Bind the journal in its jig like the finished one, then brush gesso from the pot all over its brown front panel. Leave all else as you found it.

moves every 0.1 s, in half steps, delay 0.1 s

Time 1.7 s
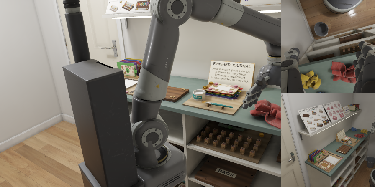C522 R615614457500600500445500583152t500408676i530590678m500590678r470590678e524514434

R426470578500492500500
R423470581500492500500
R423470581499494502500
R422470583499496502500
R422468583501496503500
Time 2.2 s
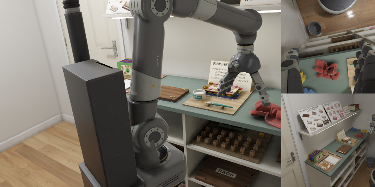C522 R595606478501600500439501580152t500408676i530590678m500590678r470590678e511511433

R421468581501494503500
R423470581
R424470584
R422470583502498501500
R423470581
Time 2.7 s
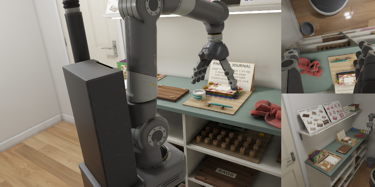C522 R573597501500600499437501578152t500408676i530590678m500590678r470590678e504510433

R423468581500500500500
R423470581499504502500
R423470581501506503500
R423470581502506501500
R422470583502506501500
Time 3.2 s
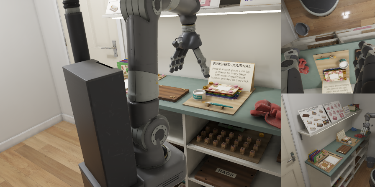C522 R551589524500600499438501579152t500408676i530590678m500590678r470590678e505511437

R423470581501506503500
R430472573501506503500
R439476566502506501500
R453482551502506501500
R467488535
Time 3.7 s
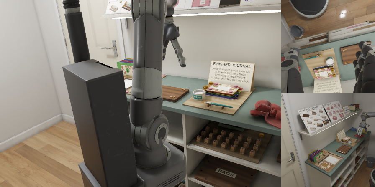C522 R531581545500600500444500583152t500408676i530590678m500590678r470590678e511513449

R484494516
hold
R503500499500500500500
hold
hold
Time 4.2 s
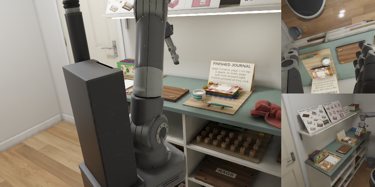C522 R526579550500600500445500583152t500408676i530590678m500590678r470590678e512514452

hold
B500500504
B500500510
B500500517
B500500524
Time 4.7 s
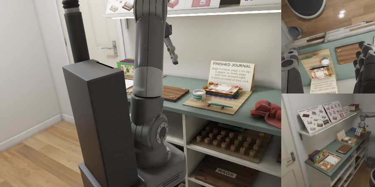C522 R524579551500600500443500582152t500408676i530590678m500590678r470590678e512514453

R498500499 B500500531
B500500537
B500500543
B500500549
R497500501 B500500555
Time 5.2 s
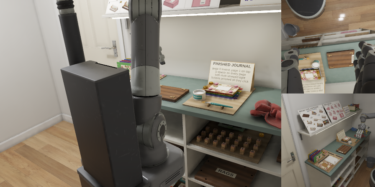C522 R505579555500600500432500574152t500408676i530590678m500590678r470590678e507514456

B500500560
B500500564
B500500568
B500500572
B500500575
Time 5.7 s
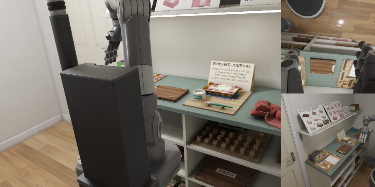C522 R471579555500600500416500555152t500408676i530590678m500590678r470590678e498514460

B500500577
B500500579
B500500581
B500500582
B500500582
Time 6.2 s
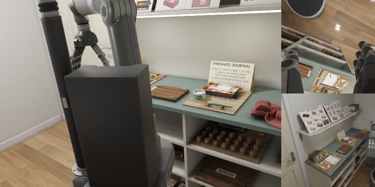C522 R431579544500600500404500527152t500408676i530590678m500590678r470590678e486514461

B500500582
B500500581
B500500579
B500500577
B500500574
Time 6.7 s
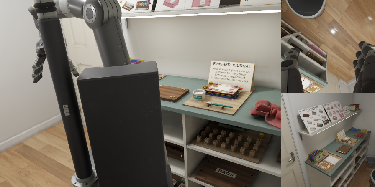C522 R395579520500600500400500496152t500408676i530590678m500590678r470590678e473514459

B500500571
B500500567
B500500563
B500500558
B500500553
